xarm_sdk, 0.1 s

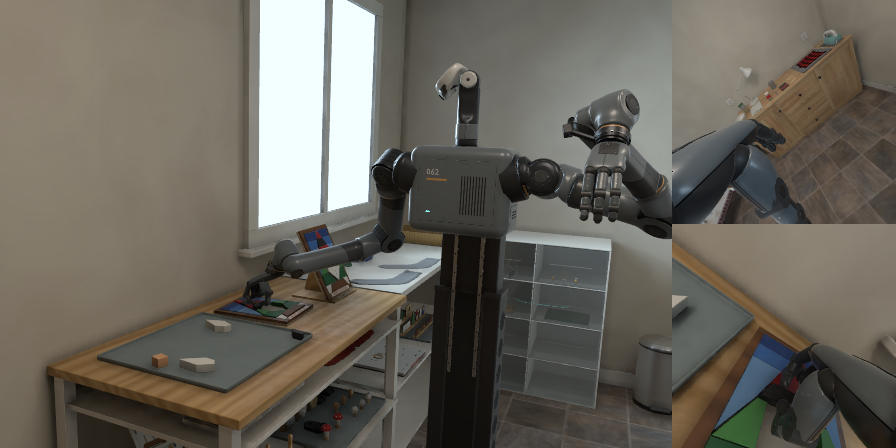R 130 -659 28, 1 0 -100, -5 -100 0, 7, tips 17 29 108, 25 60 109, 6 45 65, -13 42 58. L 479 371 476, 0 0 -100, -100 0 0, 96, tips 17 13 122, 29 -106 123, 6 -107 125, -18 -107 121. Base. Camera 1663 438 603, -87 -46 -15, -47 88 3
right.set_servo_cartesian([130.4, -659.1, 27.8, 179.8, -0.3, -3.2])
right.set_gripper_position(60)
right.move_thumb(17.4, 29.0, 107.7)
right.move_index(25.1, 59.8, 108.9)
right.move_middle(5.6, 44.8, 65.4)
right.move_ring(-13.5, 42.1, 58.2)
left.set_servo_cartesian([479.5, 370.8, 476.4, 180.0, 0.0, -90.0])
left.set_gripper_position(850)
left.move_thumb(16.9, 12.7, 121.9)
left.move_index(29.1, -106.0, 123.5)
left.move_middle(5.6, -106.9, 124.6)
left.move_ring(-18.0, -107.0, 121.0)
base.move(0.0, 0.0, 0.0)

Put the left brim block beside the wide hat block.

right.set_servo_cartesian([131.1, -660.5, 26.8, 179.8, -0.4, -3.1])
right.set_gripper_position(0)
right.move_thumb(18.2, 32.3, 106.5)
right.move_index(25.2, 56.4, 107.7)
right.move_middle(5.6, 44.9, 65.4)
right.move_ring(-13.2, 41.4, 58.9)
